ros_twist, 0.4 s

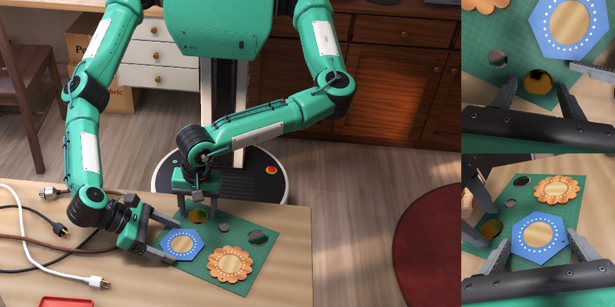R 771 -26 19, -8 85 -53, 100 9 -1, 91. L 675 19 25, -1 0 -100, 1 -100 0, 64. Camera 1494 163 919, -76 -6 -65, -10 99 2

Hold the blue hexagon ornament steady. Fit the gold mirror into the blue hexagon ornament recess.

right_twist: {linear: {x: 0.000, y: 0.000, z: 0.000}, angular: {x: 0.00, y: 0.00, z: 0.00}}
right_gripper: {position: 0.085}
left_twist: {linear: {x: 0.000, y: 0.000, z: -0.029}, angular: {x: 0.00, y: 0.01, z: 0.00}}
left_gripper: {position: 0.058}
